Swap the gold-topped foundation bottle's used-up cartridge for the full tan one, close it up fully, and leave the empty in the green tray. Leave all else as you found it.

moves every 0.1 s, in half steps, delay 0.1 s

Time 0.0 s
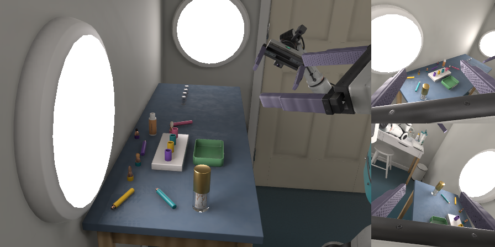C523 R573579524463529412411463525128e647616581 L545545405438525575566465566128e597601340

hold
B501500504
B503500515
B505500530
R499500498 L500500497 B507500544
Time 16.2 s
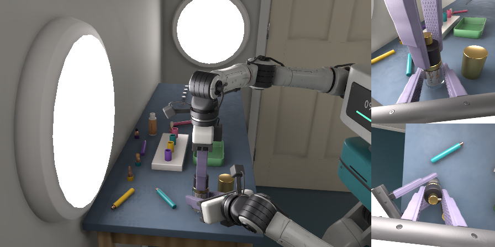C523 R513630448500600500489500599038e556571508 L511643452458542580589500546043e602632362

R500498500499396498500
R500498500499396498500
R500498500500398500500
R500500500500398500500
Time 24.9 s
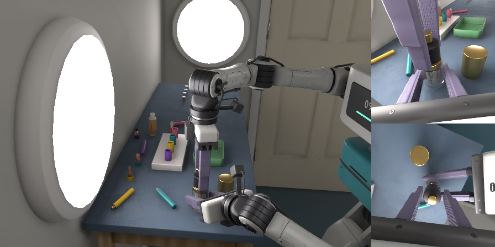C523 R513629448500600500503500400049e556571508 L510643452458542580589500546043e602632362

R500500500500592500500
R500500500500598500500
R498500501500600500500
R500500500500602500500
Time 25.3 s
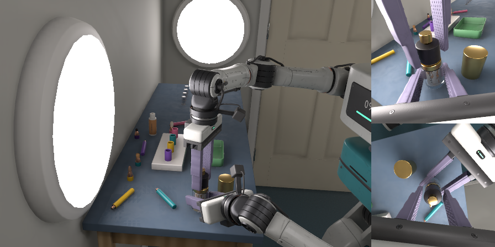C523 R513629448500600500439500421049e556571508 L510643452458542580589500546043e602632362

R500500500500602500500
R500498500500600500500
R500498500500600500500
R500500500500600500500
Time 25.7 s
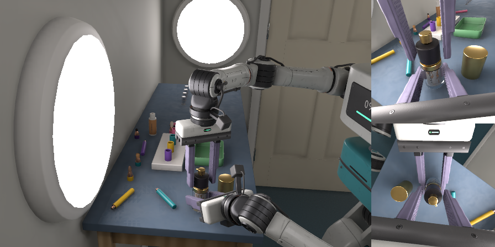C523 R513629448500600500401500484049e556571508 L510643452458542580589500546043e602632362

R500500500500600500500
R500500500500602500500
R500500500500602500500
R500500500500600500500
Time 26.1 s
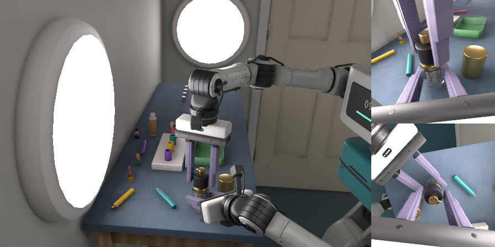C523 R513629448500600500418500557049e556571508 L510643452458542580589500546043e602632362

R500500500500600500500
R501500502500600500500
R501500502500600500500
R500500500502600499500
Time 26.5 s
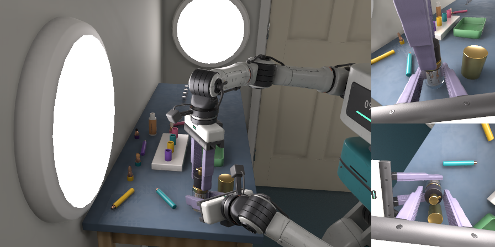C523 R513629448500600500479500598049e556570509 L510643452458542580589500546043e602632362

R500500500502598499500
R502500499500584500500
R500500500500564500500
R500500500500536500500
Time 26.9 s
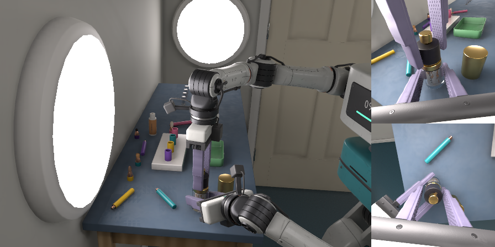C523 R513629448500600500544500590049e557570508 L510643452458542580589500546043e602632362

hold
R500500500500502500500
R500500500500500500460
R500500500500500500460
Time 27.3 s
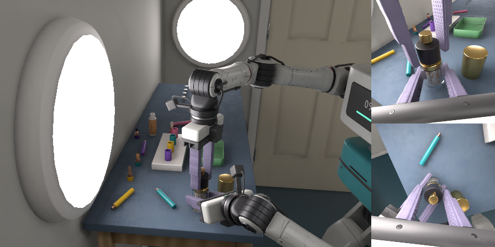C523 R513629448500600500553500585049e557570508 L510643452458542580589500546043e602632362

R500500500500500500460
hold
R500500500500500500490
R500500500500500500490
R500500500500494500490
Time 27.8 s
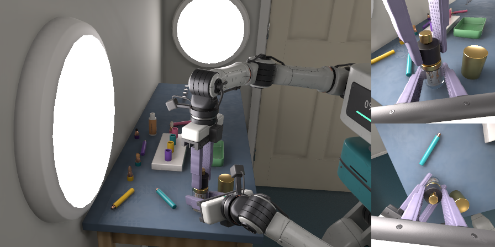C523 R513629448500600500553500585038e557570508 L510643452458542580589500546043e602632362

R500500500500474500500
R500500500500448500500
R500500500500422500500
R500500500500404500500
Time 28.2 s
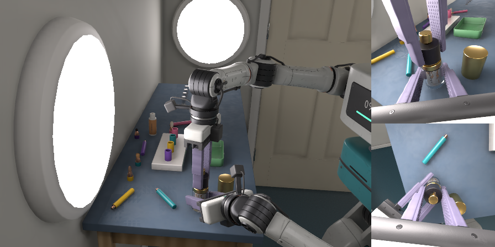C523 R513629448500600500528500596038e557570508 L510643452458542580589500546043e602632362

R500500500500396500500
R500500500498396501500
R500500500498396501500
R500500500500394500500
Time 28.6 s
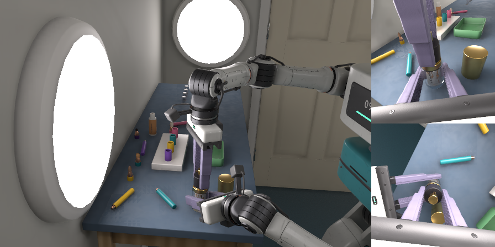C523 R513629448500600500453500588038e556570508 L510643452458542580589500546043e602632362

R500500497500394500500
R500500497500396500500
R502498499499396498500
R502498499499394498500
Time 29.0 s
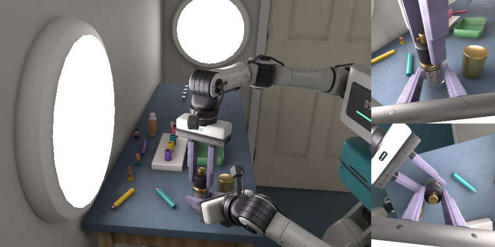C523 R513628448500600501404500529038e556571508 L510643452458542580589500546043e602632362

R502498499499394498500
R502500499499396498500
R502500499499396498500
R502498499500394500500
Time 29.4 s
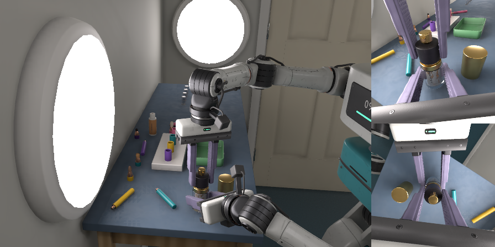C523 R513628448500600500412500453038e556571508 L511643452458542580589500546043e602632362

R502498499500394500500
R502498499499396498500
R502500499500396497500
R502500499500394500500
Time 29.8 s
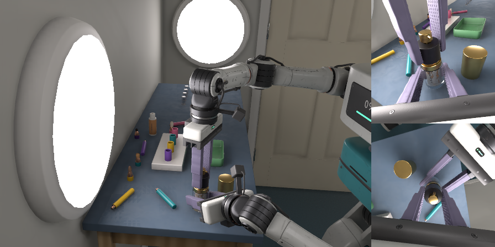C523 R513628448500600500471500404038e556571508 L511643452458542580589500546043e602632362

R502498499500394500500
R503496500502402499500
R502496499502440499500
R500498500500478500500
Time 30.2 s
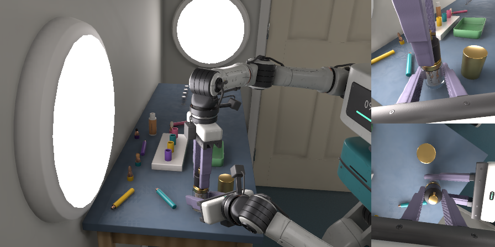C523 R513628448500600500542500409038e557571508 L511643452458542580589500546043e602632362

hold
hold
R500498500500484500500
R500496500500468500500
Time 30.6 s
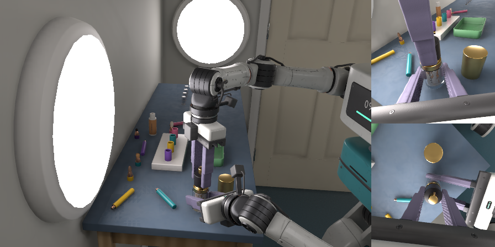C523 R513628448500600500547500412038e556571508 L511643452458542580589500546043e602632362

R500496500500476500500
hold
hold
R501490502500506500500
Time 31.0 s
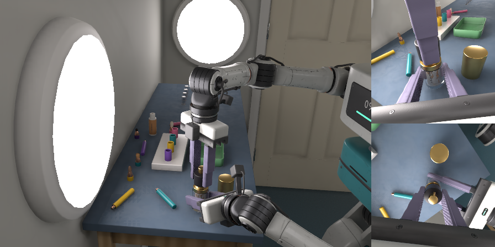C523 R513627448500600500559500419038e556571508 L510643452458542580589500546043e602632362

R501476502500514500500
R500458503500524500500
R500450506500536500500
R497458521500552500500
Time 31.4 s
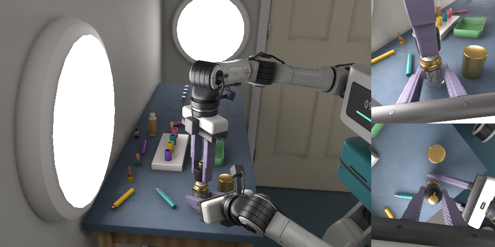C523 R513621448500600500548500412038e557567507 L510643452458542580589500546043e602632362

R496474538500566500500
R494488551500574500500
R495498555500576500500
R495506555500578497500
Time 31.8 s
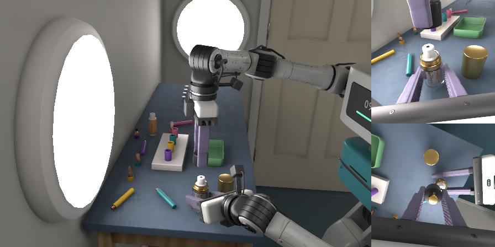C523 R512616457499600500499500400038e557565516 L510643452458542580589500546043e602632362

R495512552500578497500
R496522544500578500500
R496532535500578500500
R496550525500578500500
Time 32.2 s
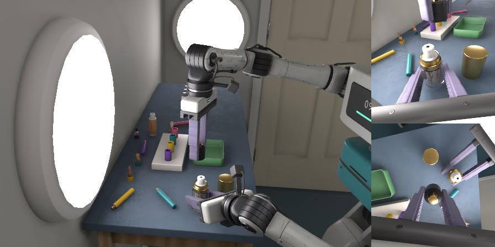C523 R511619467500600500444500417038e557568525 L511643452458542580589500546043e602632362

R498566515500576500500
R501576507500574500500
R501580502500572500500
R500574500500562500500
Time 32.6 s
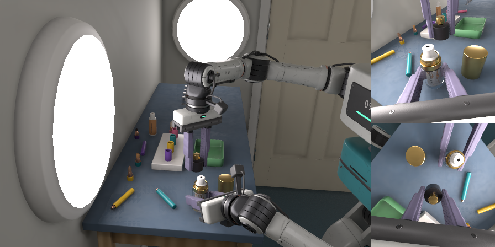C523 R510634470500600500408500461038e556575529 L511643452458542580589500546043e602632362

R500560500500550500500
R500540500500530500500
R500524500500512500500
R500512500
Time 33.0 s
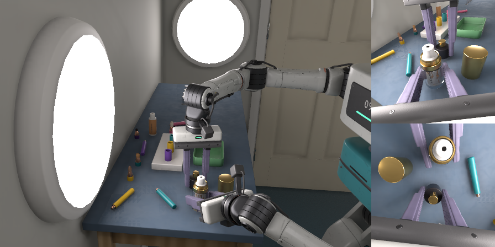C523 R510646470500600500400500490038e556580529 L510643452458542580589500546043e602632362

hold
hold
R500500500500502500516
hold
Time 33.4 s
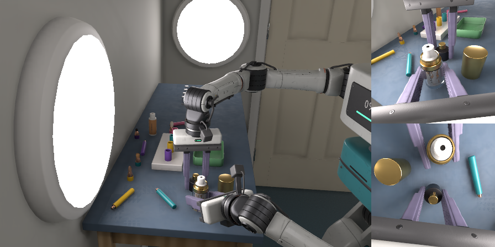C523 R510647470500600500400500492038e556580529 L510643452458542580589500546043e602632362

hold
hold
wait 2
R500494500
R500482500500504500500
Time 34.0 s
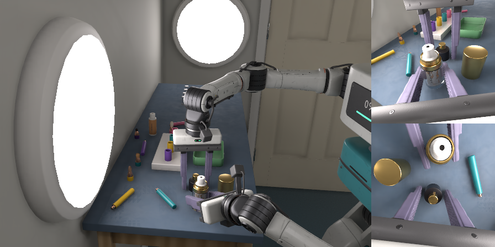C523 R510647470500600500400500492054e556580529 L510643452458542580589500546043e602632362

R500462500500510500500
R500440500500516500500
R500422494494526502496
R501412483483542505500
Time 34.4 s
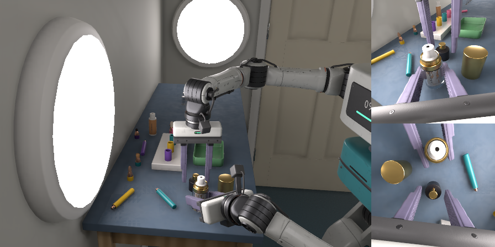C523 R510637470500600500400500501054e556575530 L510643452458542580589500546043e602632362

R500416473471554507496
R501428462465560512500
R502450448464562516496
R503470434465564520500
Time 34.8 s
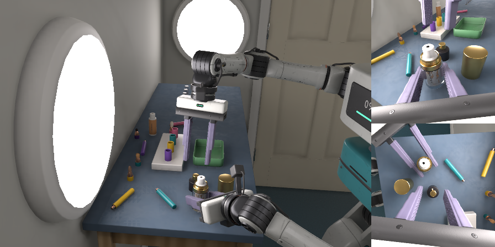C523 R510620463488597480409498541050e559571539 L510643452458542580589500546043e602632362

R505488429469560519500
R506500437475550517500
R504516454482534513500
R503536473490520506496
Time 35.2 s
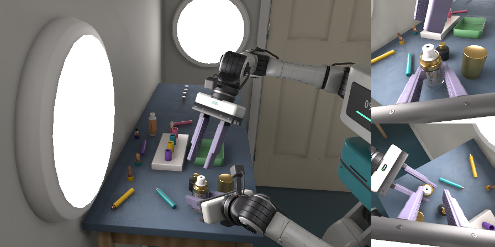C523 R511618449465589470433499574045e559573539 L511643452458542580589500546043e602632362

R501544489494508502500
R500534497498502501496
R500520503
R500508500500500500496
